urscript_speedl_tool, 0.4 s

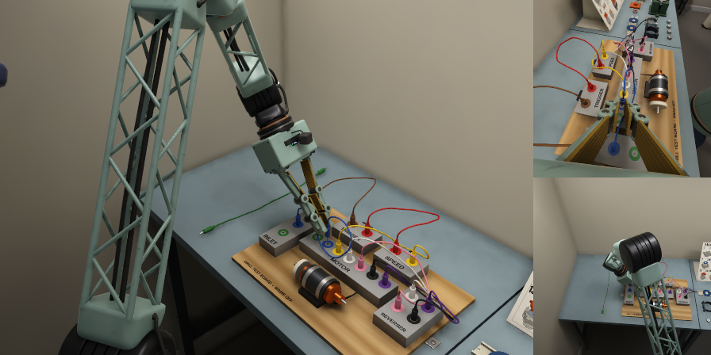R 100 794 1017, 41 82 -39, -73 3 -69, 11. Camera 897, -2 55 84, 100 4 0

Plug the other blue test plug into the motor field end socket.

speedl(in_tool([-0.020, 0.002, 0.029, 0.00, 0.00, 0.00]), a=5)
rq_move(255)
